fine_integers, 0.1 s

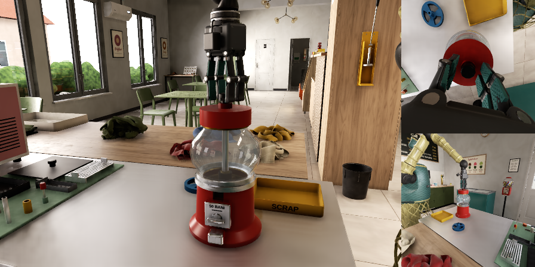R 711 -135 345, 0 0 -100, -46 89 0, 48. Base. Camera 903 513 415, -19 -95 -24, -98 20 -2
71112,-13547,34457,7489,-30497,-27,4848,0,0,0

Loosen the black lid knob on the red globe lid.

71121,-13549,34455,7496,-30526,97,1646,9,0,1
